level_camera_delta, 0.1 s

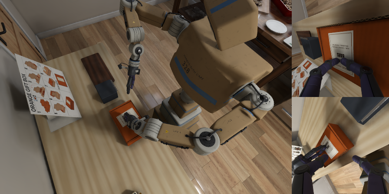R -50 758 452, -14 82 -56, 20 58 79, 59, tips 0 -38 146, 0 38 147. L -65 832 291, -40 78 48, 40 62 -67, 2, tips 0 8 144, 0 -10 147. Base. Camera 1781, 5 88 47, 100 -6 0

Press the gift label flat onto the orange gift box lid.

R499500499501499500501t500500500i500500500 L502511500499500499527t500528507i500500499 B500500500
